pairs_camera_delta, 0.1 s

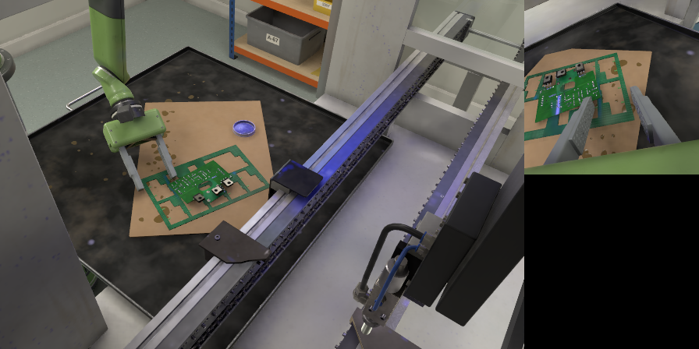R -207 15 875, 41 91 -7, -84 35 -42, 58. Camera 662, 6 -70 -71

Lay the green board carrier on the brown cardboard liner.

position x=+0 y=-7 z=-8 rotation rx=+0.0 ry=+0.2 rz=+0.2 grip=+7
